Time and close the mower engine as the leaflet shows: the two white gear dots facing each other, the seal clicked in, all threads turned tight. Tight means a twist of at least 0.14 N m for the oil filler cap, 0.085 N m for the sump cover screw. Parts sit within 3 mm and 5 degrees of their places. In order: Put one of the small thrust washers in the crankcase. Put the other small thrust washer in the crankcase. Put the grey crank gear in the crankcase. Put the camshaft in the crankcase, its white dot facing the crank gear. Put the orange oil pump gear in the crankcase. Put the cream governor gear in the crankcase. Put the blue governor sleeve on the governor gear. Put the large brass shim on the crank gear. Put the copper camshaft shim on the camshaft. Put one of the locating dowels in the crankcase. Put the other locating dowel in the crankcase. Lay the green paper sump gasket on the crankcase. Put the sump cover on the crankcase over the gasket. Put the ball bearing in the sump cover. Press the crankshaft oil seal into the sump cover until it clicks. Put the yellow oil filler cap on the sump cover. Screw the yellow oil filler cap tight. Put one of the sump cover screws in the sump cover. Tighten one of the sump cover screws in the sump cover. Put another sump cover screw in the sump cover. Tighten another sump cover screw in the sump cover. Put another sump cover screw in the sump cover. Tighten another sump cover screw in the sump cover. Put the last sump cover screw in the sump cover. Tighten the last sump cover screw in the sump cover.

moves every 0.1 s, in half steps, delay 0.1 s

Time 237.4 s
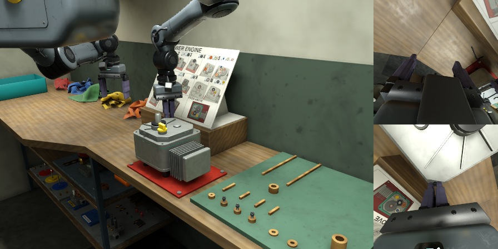C520 R483596526500600500400500491009e523495473 L426584568500600500594500465094e402534495

R509500499498608501504
R506500498498576501500
R503500498500540500500e505504497
R502500499500516500500
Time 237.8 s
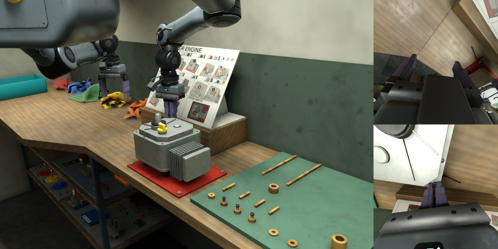C520 R485596526499600500416499554012e525500471 L426584568500600500594500465094e402534495

hold
R500500500
hold
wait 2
R498500501500470500500
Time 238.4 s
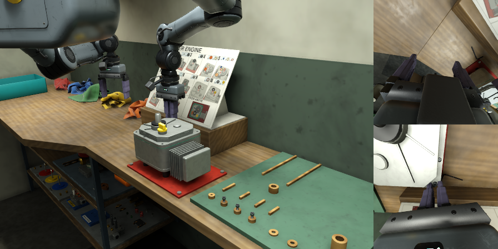C520 R485596526499600500418499558013e525500471 L426584568500600500594500465094e402534495

R495500503500440500500
R492500503500414500500
R491500501500396500500e489472512
R490500499500388500500e487468513
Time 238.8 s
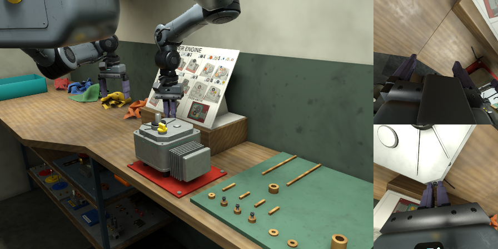C520 R483596526499600500400499500013e523496473 L426584568500600500594500465094e402534495

R492500498500392500494e487470513
R493500497500426500500
R496498498500466500500
R502500499500512500500
